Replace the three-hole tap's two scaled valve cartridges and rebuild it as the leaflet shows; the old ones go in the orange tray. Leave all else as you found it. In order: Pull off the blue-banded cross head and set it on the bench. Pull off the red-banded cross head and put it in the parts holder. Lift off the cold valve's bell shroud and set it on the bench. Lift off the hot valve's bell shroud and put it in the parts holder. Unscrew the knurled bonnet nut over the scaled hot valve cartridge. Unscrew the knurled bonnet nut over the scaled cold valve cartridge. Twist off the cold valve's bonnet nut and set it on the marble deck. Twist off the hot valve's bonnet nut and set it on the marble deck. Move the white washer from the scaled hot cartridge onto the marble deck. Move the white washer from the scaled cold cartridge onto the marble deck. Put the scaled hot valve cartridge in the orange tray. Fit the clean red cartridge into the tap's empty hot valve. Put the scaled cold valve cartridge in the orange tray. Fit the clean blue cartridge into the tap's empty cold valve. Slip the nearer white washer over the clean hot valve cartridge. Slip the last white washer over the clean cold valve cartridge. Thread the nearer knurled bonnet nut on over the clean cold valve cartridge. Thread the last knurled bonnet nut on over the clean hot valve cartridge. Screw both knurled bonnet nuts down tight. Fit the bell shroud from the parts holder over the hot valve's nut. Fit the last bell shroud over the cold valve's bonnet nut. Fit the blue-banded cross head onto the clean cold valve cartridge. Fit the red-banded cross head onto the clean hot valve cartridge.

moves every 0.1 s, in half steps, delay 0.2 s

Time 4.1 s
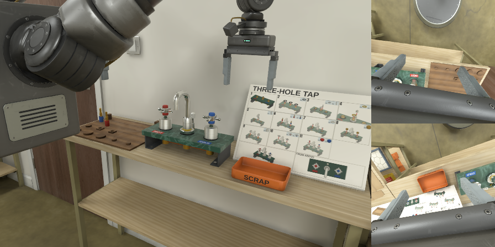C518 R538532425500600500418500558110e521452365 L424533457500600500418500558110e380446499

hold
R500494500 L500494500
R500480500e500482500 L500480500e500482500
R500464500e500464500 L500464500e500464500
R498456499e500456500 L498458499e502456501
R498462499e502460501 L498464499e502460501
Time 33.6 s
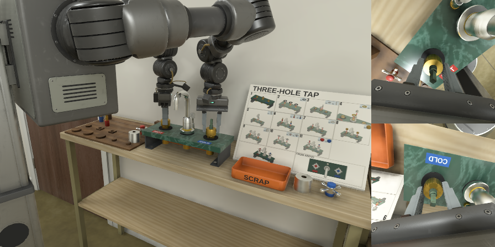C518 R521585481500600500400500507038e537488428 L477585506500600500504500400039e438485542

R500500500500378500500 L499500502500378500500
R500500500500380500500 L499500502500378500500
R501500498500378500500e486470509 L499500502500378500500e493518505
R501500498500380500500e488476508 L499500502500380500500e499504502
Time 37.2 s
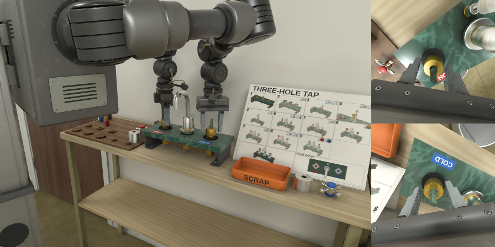C518 R521585481500600500400500504051e538493427 L477585506500600501506501400049e441475536

R500500500500498500462 L499500502500498500490
L499500502500498500490
R500500500500492500500 L499500502500492500490
R500500500500452500500e496484505 L500500500500452500500e499502502
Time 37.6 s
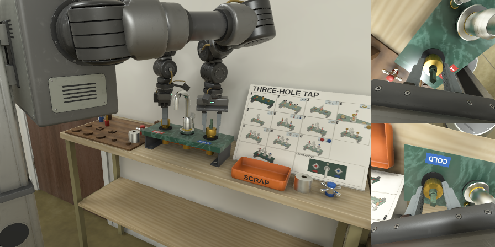C518 R521585480500600500400500509037e538493427 L477585506500600500501500400038e441475536

R500500500500408500500 L502500501500406500500
R500500500500382500500 L502500501500382500500
R500500500500378500500 L502500501500378500500
R500500500500380500500e489470509 L500500503500380500500e493520515
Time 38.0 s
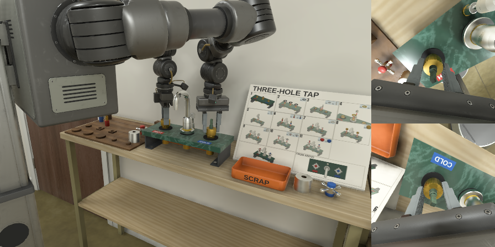C518 R521585480500600500406500466037e538489428 L476585506500600500544500410038e440477538

R500500500500380500500 L500500503500380500500
R500500500498380499500 L500500503500380500500
R500500500498378499500 L500500503500378500500e495518509
R500500500500378500500 L500500503500378500500
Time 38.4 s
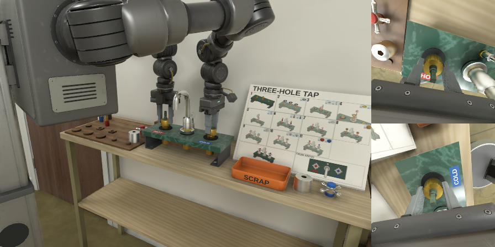C518 R521585481499600500465500406037e535484430 L477585506500600500597500475038e439482541

R500500500500378500500 L500500503500378500500
R500500500501378498500e493486505 L500500503500378500500e495520509
R500502500501380498500e501500498 L499500502500378500500
R501502498500380500500e501502498 L499500502500380500500
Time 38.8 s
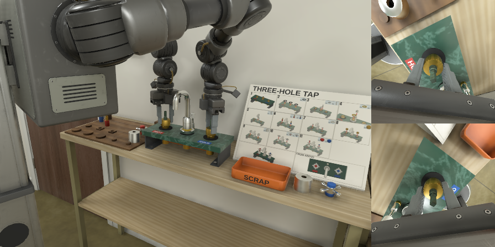C518 R521585481500600500550500413037e533479431 L477585506500600500581500559038e438486542

R501502498500380500500e503502497 L499502502500380500500
R501502498500378500500 L499502502500378500500
R501502498500386500500e504502495 L499502502500386500500
R501502498500428500500 L499502502500428500500
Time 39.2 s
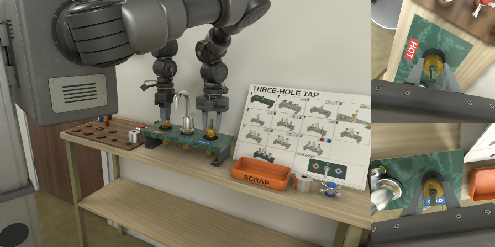C518 R521585481500600500600500493037e533479432 L477585506500600500496500600038e437490544

R501502498500472500500 L499502502500470500500
hold
R501502498500500500500
R501502498500500500514 L499502502500502500514
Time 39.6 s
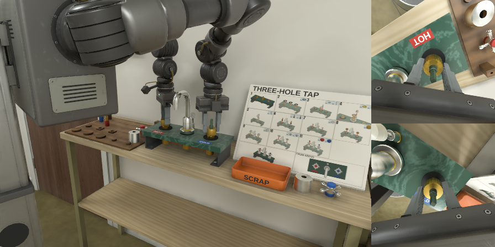C518 R521585481500600500597500525037e533479431 L477585506500600500464500593038e437492544

hold
hold
hold
R499498502500508500500 L498500499500508500500
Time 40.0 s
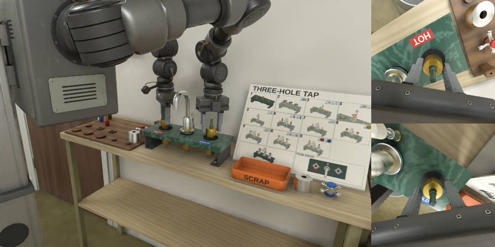C518 R521585480500600500597500526051e533480431 L477585506500600500464500593052e437492545

R499498502500550500500 L498498499500548500500
R500500500500594500500 L500498500500592500500e506480490
R501502498500616500500 L501500498502616501500
R501500498500620500500 L501500498500622500500
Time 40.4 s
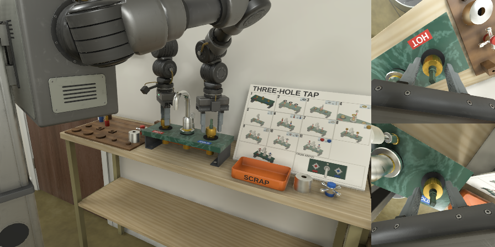C518 R521585481500600500600500503051e534482430 L476585506500600500486500599052e437490544

R500500500500620500500 L501498498500620500500e505478491
R499500502500620500500 L499500502500620500500
R497500500500622500500 L500500500500622500500
R498500499500620500500e507522495 L500500500500620500500e505480491
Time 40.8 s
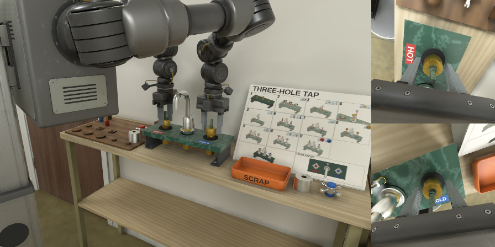C518 R521585481500600500567500425051e537488428 L477585506500600500567500574052e438486542

R501500498500620500500e501508498 L500500500500620500500
R500500500500620500500e500500500 L500498500500620500500
R500500500498620499500 L498500499500620500500
R499498502500622500500e499498502 L500498500500622500500
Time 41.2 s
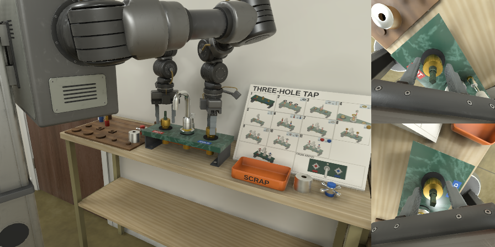C518 R521585480500600500486500401051e538491427 L477585506500600500600500497052e439482540

R498502499500620500500 L500500500500620500500e507476485
R500498500500620500500e499494502 L500500500500620500500
R500500497499620502500 L498500499500620500500
R500498500500614500460e499496502 L498500499500614500460
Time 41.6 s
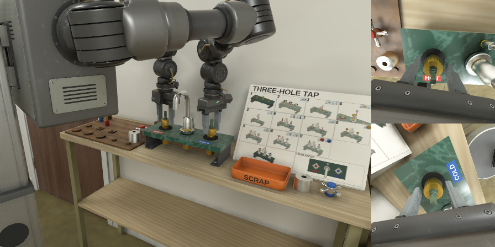C518 R521585480500600500415500447051e538491428 L477585506500600500562500421052e441477537

R500500500500574500460e497492503 L500498500500574500460
R500500503500530500460 L499498502500530500460
R502500501500504500490 L500500500500504500460
R500500500500500500490 L499500502500498500490
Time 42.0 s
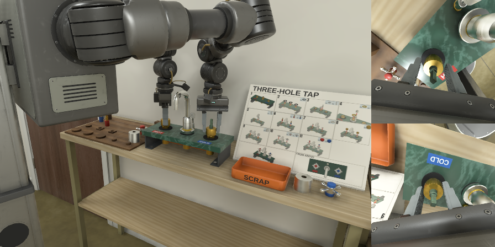C518 R521585480500600500400500509038e538491428 L477585506500600500501500400039e442474536

R500500500500498500490 L499500502500498500490
R500500500500490500500 L499500502500492500490
R500500500500450500500 L499500502500452500500
R500500500500408500500e493476505 L499500502500406500500
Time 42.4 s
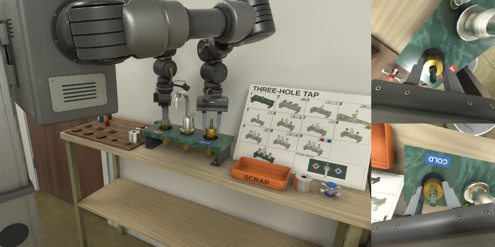C518 R521585480500600500400500509038e538491428 L477585506500600500502500400038e441474536

R500500500500386500500 L499500502500384500500
R500500500500380500500 L499500502500380500500e493520515
R500500500500378500500 L499500502500380500500
R500500500500380500500e488472508 L499500502500380500500e495520512
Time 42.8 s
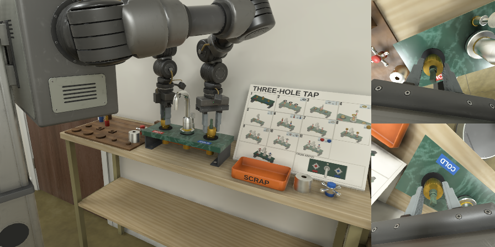C518 R521585480500600500415500447038e536486429 L477585506500600500562500422038e440478539

R500500500500378500500 L499500502500378500500
R500500500500380500500 L499500502500380500500e495518509
R500500500500378500500e493488505 L499502502500376500500
R498500499500378500500 L499502502500378500500
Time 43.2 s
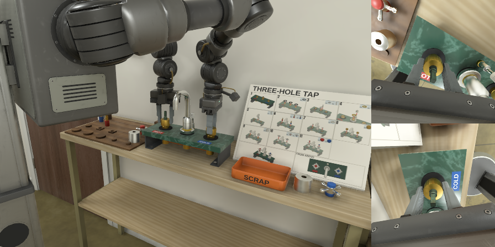C518 R521585481500600500486500401038e534480431 L477585506500600500600500496038e439483541

R498500499500380500500e501500498 L499502502500380500500
R498500499501380498500 L499502502501380498500
R498500499500380500500e501502498 L499502502500378500500e496518507
R500500497500380500500e503508500 L499502502500378500500
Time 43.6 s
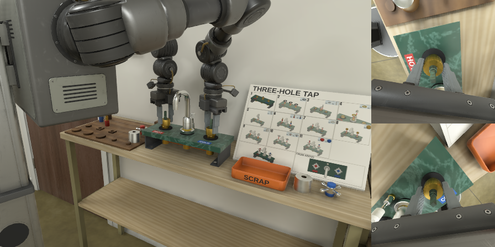C518 R521585481500600500575500434038e533479431 L477585506500600500558500582038e438487543

R500500497500378500500 L499502502500380500500
R500500497500386500513e499500502 L499502502500388500513
R500502497500426500500 L499502502500426500500
R501500498500472500500 L499502502500470500500
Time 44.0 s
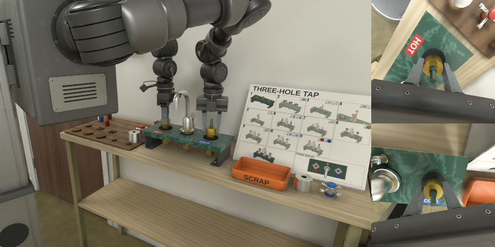C518 R521585481500600500600500504038e533479431 L477585506500600500487500599038e437491544

hold
R499498502500508500500 L500500500500508500500
R499500502500548500500 L500500500500550500500
R500500500500594500500 L501500498500594500500
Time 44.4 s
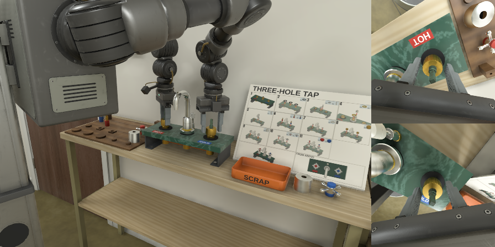C518 R521585480500600500597500525051e533479431 L476585506500600500465500594051e437492545

R501502498500618500500 L501500498500616500500e506474490
R501500498500620500500 L501498498500620500500
R498500499500620500500 L498498499500620500500
R499498502500620500500e508520494 L498500499500620500500
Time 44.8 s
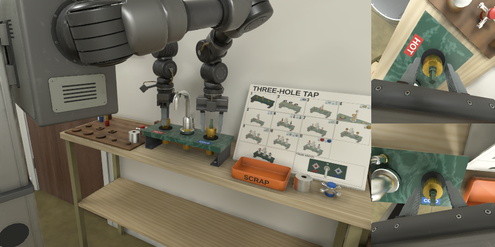C518 R521585481500600500592500460051e536485429 L477585506500600500529500596051e438487543

R499500502500620500500 L499500502500620500500
R499500502500622500500 L502500501500622500500
R500502497500620500500e504522495 L500500500500622500500e506478490
R501500498500620500500e501502498 L500500500500620500500
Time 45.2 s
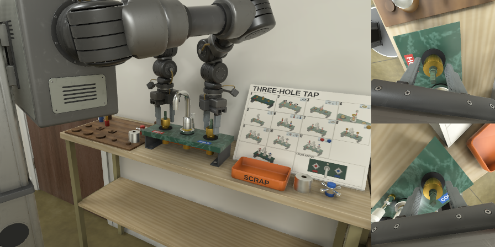C518 R521585481500600500529500404051e538490428 L476585506500600500592500539051e438484542

R500500500500622500500 L500498500500620500500
R499500502500620500500e500498500 L498498499500620500500
R500500500499620502500 L500498500500620500500e506476487
R500498500500622500500e497492503 L500500500500622500500
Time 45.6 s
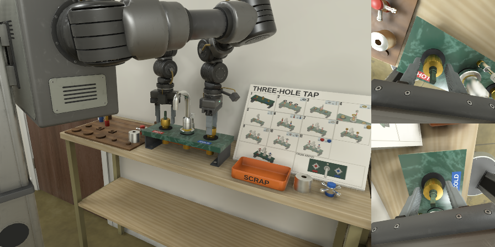C518 R521585480500600500445500416051e538492427 L477585506500600500589500455051e440480539

R500500497500622500500 L500500500500622500500
R500500500500612500460e499498502 L498500499500614500460
R500502500499572502460 L500500500500572500460
R499498502500528500460 L500498500498528499460
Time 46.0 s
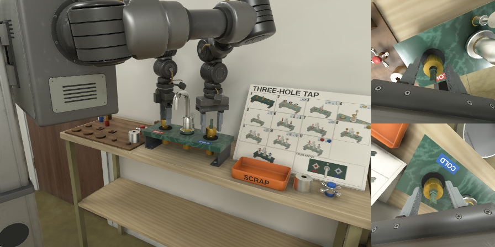C518 R521585480500600500401500488051e538492427 L476585506499600501523501403051e441475536

R500498500500504500462 L500500500498504499460
L499500502500498500490
L499500502500498500490
R500498500500492500500 L499500502500492500490
